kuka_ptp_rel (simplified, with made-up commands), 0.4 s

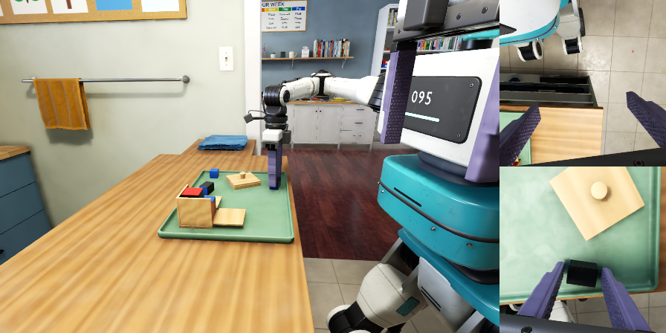R joints 108 78 -110 128 92 -86 -106, 342 -325 34, 0 0 -100, -41 -91 0, 54. L joints 125 47 -75 124 -46 107 -93, 262 172 269, 0 0 -100, 0 100 0, 128. Torso joints 290. Base. Camera 493 442 350, -9 -94 -33, -100 10 -1

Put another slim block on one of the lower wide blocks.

R: PTP_REL {A1 -0.08, A2 -0.03, A3 0.01, A4 -0.02, A5 -0.03, A6 0.03, A7 0.01}
R: GRIP(37.2)
